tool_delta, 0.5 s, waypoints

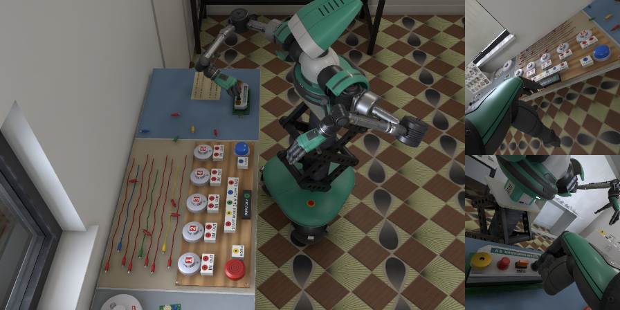R -32 1485 1619, 34 94 -9, 82 -34 -47, 0, tips 21 44 80, 17 48 125, 6 44 74, -10 40 66, -22 39 60. L 222 1318 1100, 0 100 0, 98 0 20, 96, tips 15 12 123, 21 -106 124, 4 -106 125, -13 -107 122, -28 -104 102. Base. Camera 1563, -3 77 64, 100 4 0

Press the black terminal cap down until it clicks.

R511512457502497511500t500500499i500499500m500500500r500500500l501500500 L500498500500500500500 B500500500
